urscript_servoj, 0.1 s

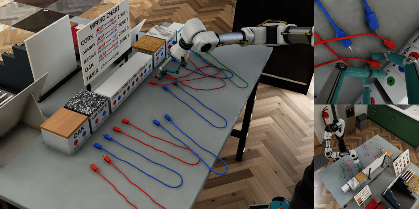R joints 61 42 -62 98 48 -80 48, 737 -236 10, 45 1 -89, 89 2 45, 39, tips 0 37 173, 17 10 199, -18 10 200. Torso joints 330. Base. Camera 284 1056 936, 27 -73 -62, -94 -35 0
servoj([1.0677, 0.7311, -1.0818, 1.7151, 0.8293, -1.4010, 0.8405])
rq_move(199)
set_thumb([0.000, 0.037, 0.173])
set_index([0.017, 0.010, 0.199])
set_middle([-0.018, 0.010, 0.200])
set_torso([0.330])
set_base([0.000, 0.000, 0.0000])

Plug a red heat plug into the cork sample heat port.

rq_move(202)
set_thumb([0.000, 0.037, 0.172])
set_index([0.012, 0.007, 0.200])
set_middle([-0.012, 0.007, 0.200])
set_base([0.000, 0.000, -0.0001])
